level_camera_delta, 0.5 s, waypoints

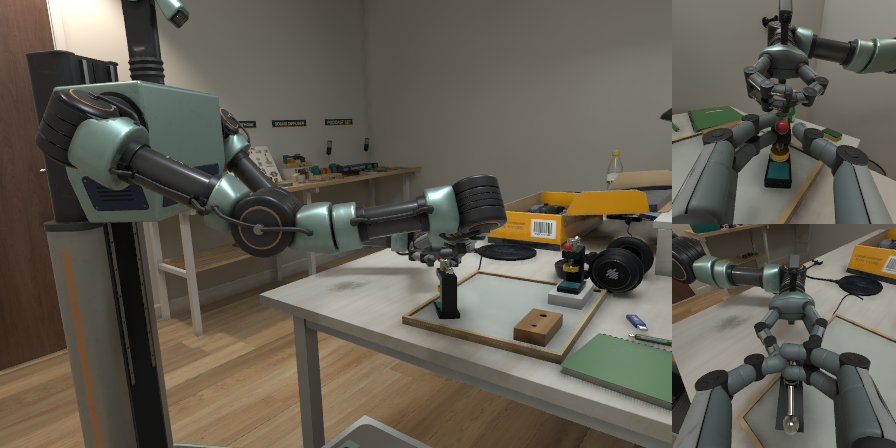R 188 228 859, -6 50 86, 100 1 7, 0, tips 0 -6 129, 12 4 130, -12 4 130. L 193 253 881, -3 -5 -100, -100 0 3, 16, tips 0 18 146, 12 -16 147, -12 -16 147. Base. Camera 1108, -1 19 98, 100 6 0

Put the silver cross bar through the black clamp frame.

R499513500500500500501t500501500i500499500m500498499 L500495500536502498499t500500500i500500500m500500500 B500500500
